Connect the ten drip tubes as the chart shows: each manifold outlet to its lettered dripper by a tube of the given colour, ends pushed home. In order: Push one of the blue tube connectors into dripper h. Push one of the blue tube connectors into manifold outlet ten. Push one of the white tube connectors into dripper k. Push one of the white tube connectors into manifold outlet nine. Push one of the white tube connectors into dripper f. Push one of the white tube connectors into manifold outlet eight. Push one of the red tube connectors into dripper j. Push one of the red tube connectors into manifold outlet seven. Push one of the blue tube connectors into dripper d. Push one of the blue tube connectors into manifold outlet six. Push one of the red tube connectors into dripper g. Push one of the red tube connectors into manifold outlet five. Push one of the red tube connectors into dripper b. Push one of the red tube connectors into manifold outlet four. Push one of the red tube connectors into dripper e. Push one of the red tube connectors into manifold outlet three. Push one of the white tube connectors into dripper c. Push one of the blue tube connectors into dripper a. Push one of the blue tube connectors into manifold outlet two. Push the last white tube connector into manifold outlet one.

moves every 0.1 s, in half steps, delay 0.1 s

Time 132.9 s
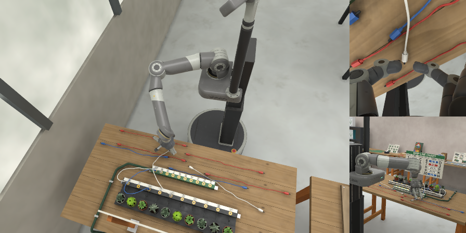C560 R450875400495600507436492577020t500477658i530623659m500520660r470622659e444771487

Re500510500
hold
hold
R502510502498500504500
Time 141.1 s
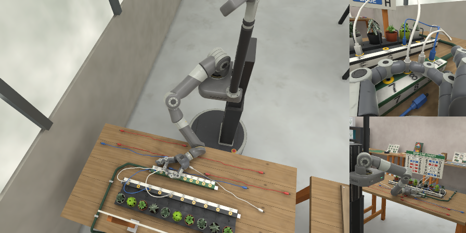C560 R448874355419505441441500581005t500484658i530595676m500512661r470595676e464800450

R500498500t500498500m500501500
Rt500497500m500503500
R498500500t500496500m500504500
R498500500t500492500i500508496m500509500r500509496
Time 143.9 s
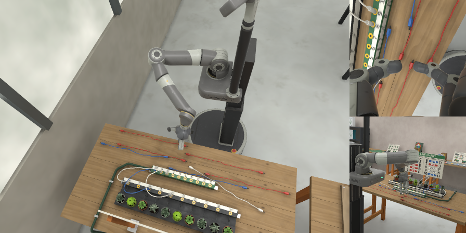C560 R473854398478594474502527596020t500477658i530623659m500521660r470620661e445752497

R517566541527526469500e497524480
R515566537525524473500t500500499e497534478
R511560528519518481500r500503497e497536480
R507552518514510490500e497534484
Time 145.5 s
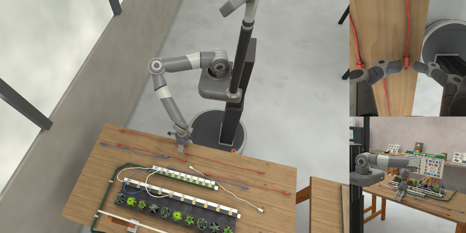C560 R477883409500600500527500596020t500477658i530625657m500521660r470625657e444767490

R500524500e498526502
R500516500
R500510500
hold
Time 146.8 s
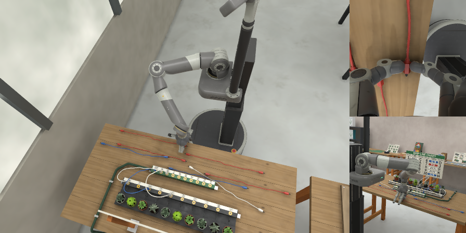C560 R477887409500600500528500596009t500482658i530625657m500514661r470625657e444771490

Rt500503498i500495505m500494497r500495504
Ri500497503m500496499r500497503
Rt500504499i500496504m500495499r500496503
Ri500498501m500495498r500496503
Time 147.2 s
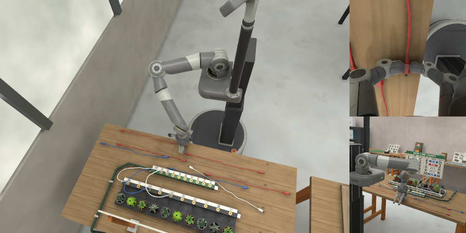C560 R477887409500600500528500596007t500482657i530618663m500512659r470619662e444771490

Rt500505498i500501499m500493497r500496503
Ri500501499m500492497r500497503
Rt500506497i500496503m500492496r500497503
Rm500491495r500497502
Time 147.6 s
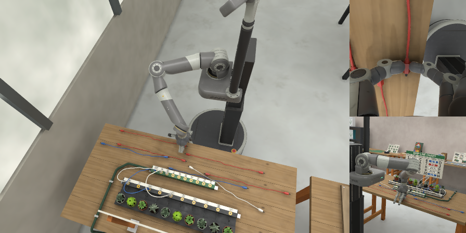C560 R477887409500600500528500596006t500483657i530618663m500512660r470615665e444771490

R500498500
R500490500498498502500t500507497i500497502m500489495
R500472496494494510500t500507496i500497502m500489494r500498501
R500454492489488516500t500508496i500496502m500488494r500497502
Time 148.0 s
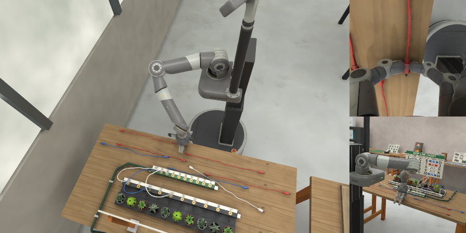C560 R477884409496600498525503597006t500483658i530613666m500512660r470612667e444768490

R497434480485482525500i500496502m500487493r500497502e502450502
R491418470483478533500t500509495i500497502m500486492r500497502e506444494
R487408458481476539500e511434480
R486402446481476543500t500510494i500498502m500485491r500497502e515432467
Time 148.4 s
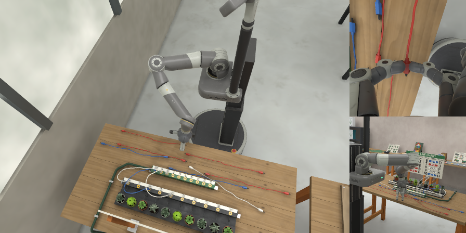C560 R475867402475595483507520598006t500483658i530609669m500512660r470609669e445756489

R484404439484476545500e519438457
R480414433486476547500t500511494i500497502m500483490r500497502e522450447
R475432423486476547500e524468437
R473450415486478549500t500512493m500482489r500498501e525486425
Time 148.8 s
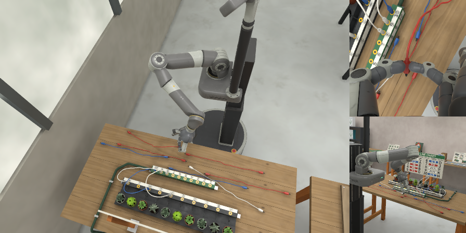C560 R470847387450579465480529594006t500483658i530606671m500512660r470606671e450745478

R471470409488480550500i500498501m500481489r500498501e525506417
R469484405490482550500e527524413
R469494405492486550500t500513492i500497501m500480488r500498501e531538409
R469502413492488552500t500514492i500497501m500479487r500497502e533550411
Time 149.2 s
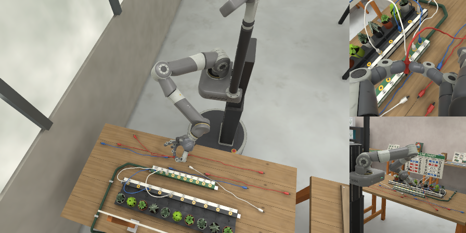C560 R463842366431553451457524587006t500483658i530604672m500512660r470604672e456749460

R474522429492488554500t500514491i500497502m500478486r500497502e535568415
R480544447494490554500e535588423
R489566466496492548500t500515491i500497502m500477485r500497501
R495578484495494542500
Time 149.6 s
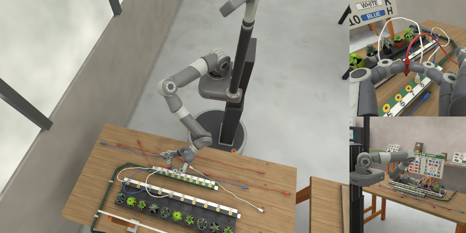C560 R459847353421525444445511583005t500483658i530601673m500512660r470601674e462760446

R500580498497496532500t500516490m500476484r500497501
R500574504499498522500i500498501m500475483
R498560504498500512500
R500544502t500517489i500497501m500474482r500498501
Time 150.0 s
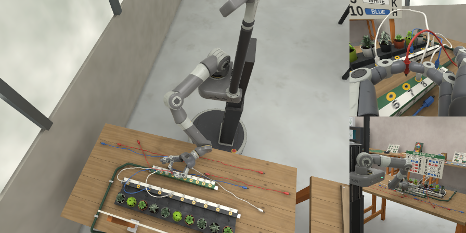C560 R458864352419506442442500581005t500483658i530599675m500512660r470598675e470784438

R500530502
R500518502i500497501r500497501
hold
R500502502
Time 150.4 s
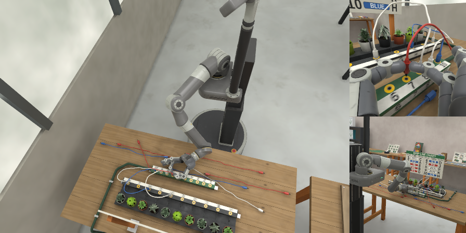C560 R458868352419506442442500581005t500484658i530596676m500512660r470595676e471788437

hold
hold
hold
R498504500
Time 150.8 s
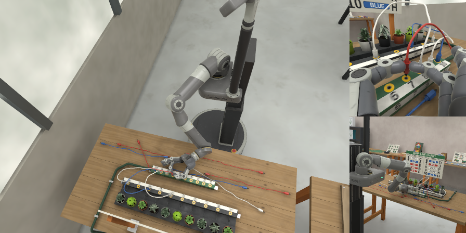C560 R458868352419506442442500581005t500484658i530595676m500512660r470594676e471788437

R498508500
R500508502
R500508502
R500508500
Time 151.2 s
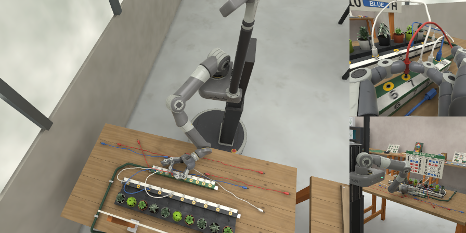C560 R458870352419506442442500581005t500484658i530595676m500512660r470594676e471789437

R500510500
R500512500
R500512502
R500510502
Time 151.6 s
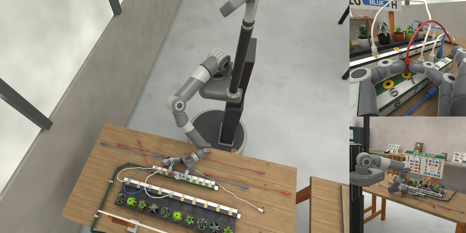C560 R458872352419506442442500581005t500483658i530595676m500512660r470594676e472790437

hold
hold
R500504502t500509495m500486492
R500502502t500501500m500499500
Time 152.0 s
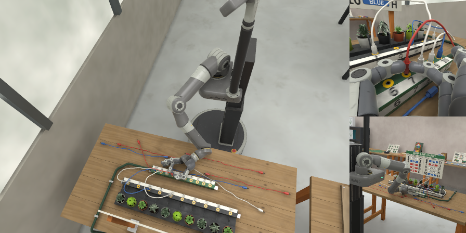C560 R458872352419506442442500581005t500483658i530595676m500512660r470594676e472791437

Rt500498500m500501500
R500500500t500497500m500503500
Rt500496500m500504500
Rt500492500i500508496m500509500r500509496
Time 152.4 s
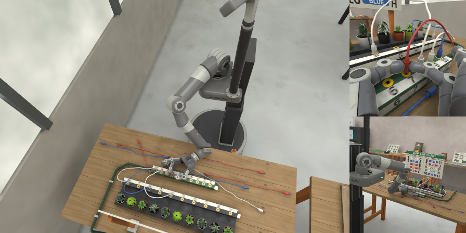C560 R458872352419506442442500581009t500481658i530595676m500514661r470594676e472791437

R500498500506508492500t500494500i500519490r500516492e502484494
R498498498513518480500t500497500i500520488m500505500r500521488
R498498496517524471500i500515489r500519488
R498498498519530465500i500506495r500514490
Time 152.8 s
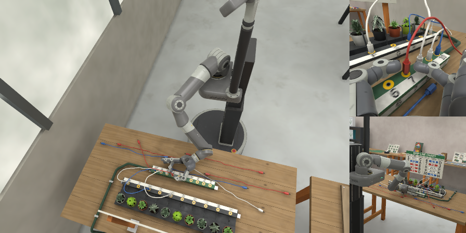C560 R458872352415518450449500586023t500476658i530614666m500521661r470613666e472788436

R498498498517532461500t500501500i500507495r500508493
R498498498515532459500
R498500498515532459500r500503497
R496500498511530460500t500504500i500507494m500495500r500504496
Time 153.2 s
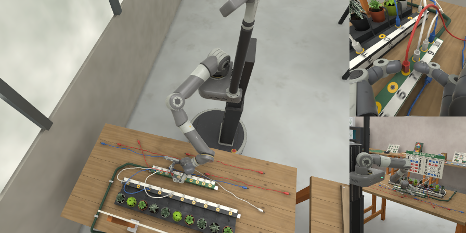C560 R457873352417551478474500597022t500476658i530619662m500522661r470620661e471782436

R498500498507526464500t500505500m500494500
R498498500505522472500
R500500500503512484500t500499499m500494499
Rt500498500m500494500
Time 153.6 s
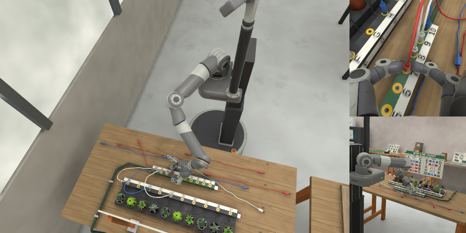C560 R457873352426567493490500599013t500480658i530624657m500516661r470620661e471780436

Rt500499499m500499499
Rt500507497i500498502m500492495r500503497
Rt500514493i500495505m500483488r500499500
Rt500517490i500491508m500477484r500496503
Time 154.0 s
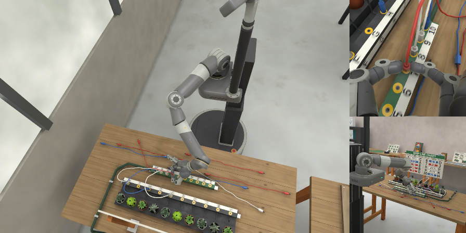C560 R457874352427568493490500599009t500480657i530624658m500513659r470619662e470780436

Rt500515491i500492507r500495504
R500498502t500515492i500492506m500476485r500496503
Ri500492506r500497502
hold
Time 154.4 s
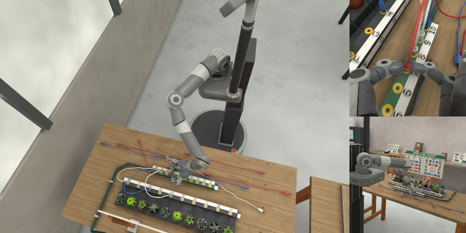C560 R457874352427568493490500599007t500482657i530610669m500513659r470610669e470780436

Ri500498501r500498501
Rr500497502
R500496500
R500494500i500497502r500496502
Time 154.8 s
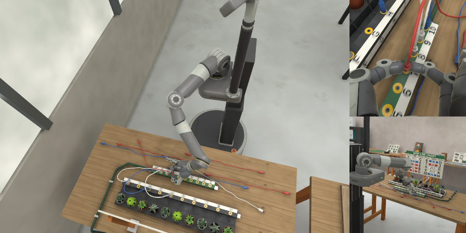C560 R457874352427568493490500599007t500482657i530608670m500513659r470607671e470780436

R500482500i500495503r500498501e494494506
R500464502498498500500e488484510
R500444502500496500500i500498501r500497502e484464515
R500424502500494500500i500498501e481450519
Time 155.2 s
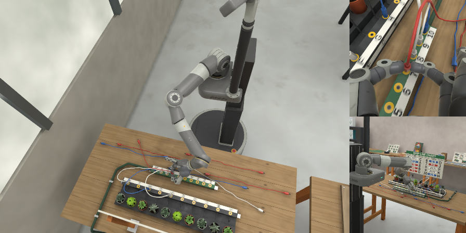C560 R457866352427568491488500599007t500482657i530603673m500513659r470604672e468776438

R502406500500492500500
R498392502500490500500i500498501r500500499e479434527
R500382502502488500500e479432533
R500382502502488500500i500498501r500499500e485432531
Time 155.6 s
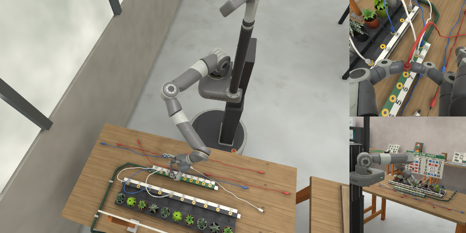C560 R457843352428568485480500598007t500482657i530601674m500513659r470601673e463762444

R494388500500490500500r500495502e489434530
R486396496500490500500e491442530
R472412493500488500500i500498501r500495502e485462537
R449434486500488500500e481484537
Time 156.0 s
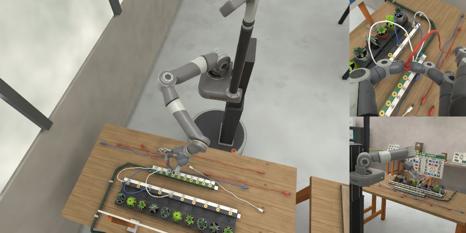C560 R455823352430568480472500596007t500482657i530600674m500513659r470597675e461751450

R425460479500490500500e481506529
R405480471500490502500e479526527
R393494470500488502500e479536525
R387500468498486502500e481534525
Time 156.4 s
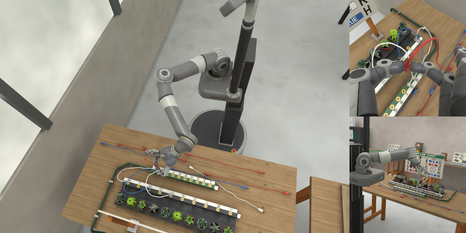C560 R438815346431568475465499594007t500482657i530599675m500513659r470596676e457752457

R387502468496486502500e486530514
R387502468496488502500e490534510
R395510472498488502500e494536502
R411526475498490502500
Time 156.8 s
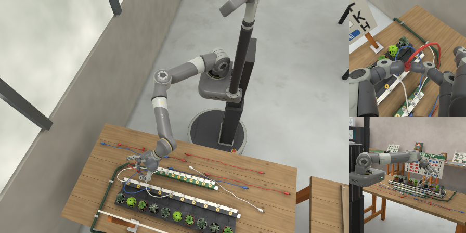C560 R410816338434568468456499590007t500482657i530599675m500513659r470596676e454761459

R433548480496492504500
R458574487496494504500
R478594493498496502500e500554494
R494610498e504562494
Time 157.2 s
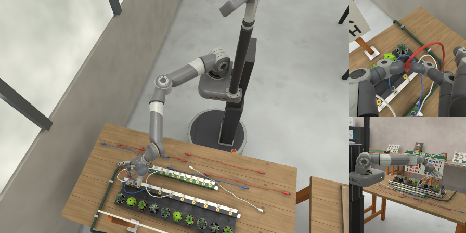C560 R399830335434567465452499588007t500482657i530599675m500513659r470596676e455770456

R502618500e508562490
R504618500e512562490
R504610500e514560490
R504600500
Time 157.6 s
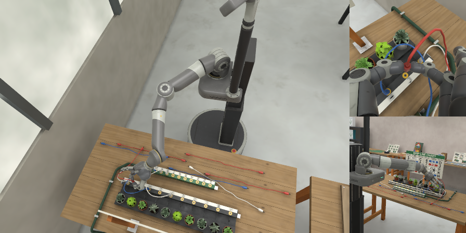C560 R399855334434567465452499588007t500482657i530599675m500513659r470596676e458783453

R502576500t500516491i500499500m500474483r500499501
R504558502
R504538502
R502524502i500498501
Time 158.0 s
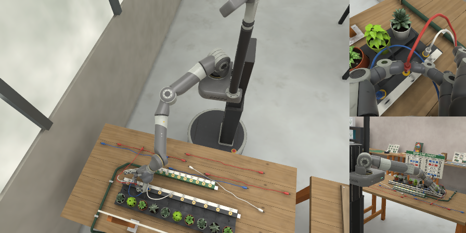C560 R399868334434566464452499588007t500482657i530598675m500513659r470595676e460790451

R502512502
hold
hold
R500506500
R500510500
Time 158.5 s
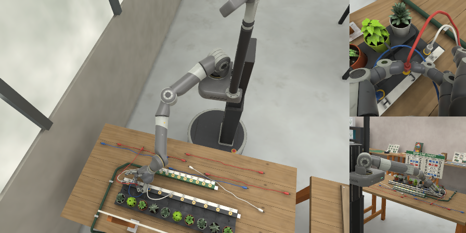C560 R399870334434566464452500588007t500482657i530596676m500513659r470595677e461790451

R502510500
R502510500
R502512500
R500512500
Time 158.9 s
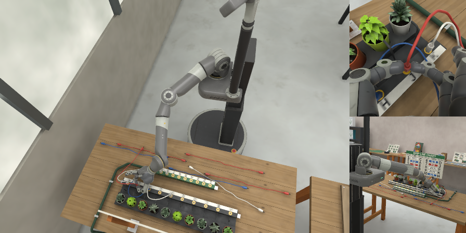C560 R399872334434567464452500588007t500482657i530596676m500513659r470595677e462792450

R500508502
hold
hold
hold
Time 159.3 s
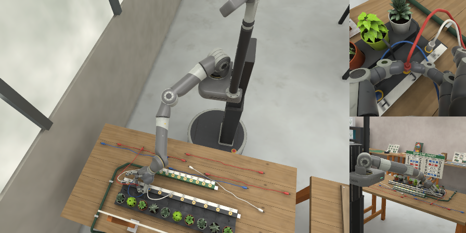C560 R399873334435567464452500588007t500482657i530596676m500513659r470595677e462792450

R500508500
R500514500
R500516500
R500518502
